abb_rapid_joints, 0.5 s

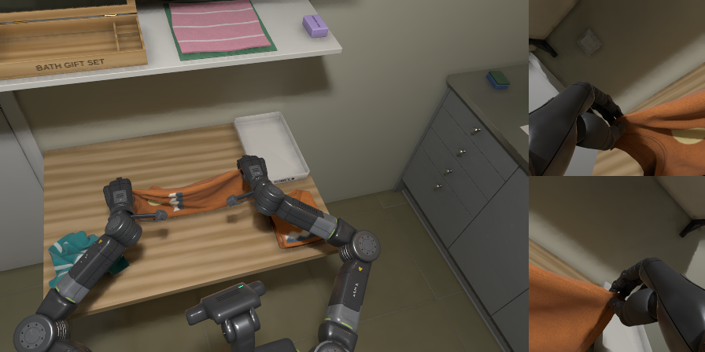R joints 121 41 -78 97 -140 68 -119, 728 -176 188, 58 0 -82, 82 0 58, 0, tips 16 47 121, 22 60 126, 5 58 125, -13 53 122, -28 55 109. L joints 119 43 -75 96 40 -67 58, 730 192 186, 57 0 -82, -82 0 -57, 0, tips 16 -45 122, 20 -59 125, 4 -59 125, -13 -53 122, -27 -56 109. Torso joints 85. Base. Camera -102 124 1244, 58 -26 -77, -31 -95 9
T_ROB_R: MoveAbsJ [120.7,41.0,-77.6,96.5,-140.2,67.8,-119.2], vmax, fine, tool0;
T_ROB_R: g_MoveTo 0.0;
T_ROB_R: Set_thumb [15.8,46.6,120.9];
T_ROB_R: Set_index [22.4,59.9,125.7];
T_ROB_R: Set_middle [4.7,57.7,124.8];
T_ROB_R: Set_ring [-12.5,53.3,121.6];
T_ROB_R: Set_little [-28.0,55.3,109.2];
T_ROB_L: MoveAbsJ [118.9,42.8,-75.5,96.4,40.1,-66.8,58.4], vmax, fine, tool0;
T_ROB_L: g_MoveTo 0.0;
T_ROB_L: Set_thumb [15.8,-44.8,121.9];
T_ROB_L: Set_index [20.3,-59.3,125.2];
T_ROB_L: Set_middle [3.8,-58.9,125.0];
T_ROB_L: Set_ring [-12.6,-53.3,121.5];
T_ROB_L: Set_little [-27.2,-55.6,109.2];
Set_torso [85.2];
Set_base [0.0,0.0,0.0];

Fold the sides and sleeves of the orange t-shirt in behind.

T_ROB_R: MoveAbsJ [118.9,44.5,-77.9,104.6,-141.1,71.0,-115.6], vmax, fine, tool0;
T_ROB_R: Set_thumb [18.7,66.7,110.4];
T_ROB_R: Set_index [20.5,42.8,119.1];
T_ROB_R: Set_middle [4.9,50.4,121.4];
T_ROB_R: Set_little [-27.9,55.3,109.3];
T_ROB_L: MoveAbsJ [116.7,46.4,-75.2,104.7,39.2,-70.1,61.8], vmax, fine, tool0;
T_ROB_L: Set_thumb [19.1,-66.8,110.9];
T_ROB_L: Set_index [19.8,-42.8,118.7];
T_ROB_L: Set_middle [4.3,-51.3,121.7];
Set_base [0.1,0.0,0.0];
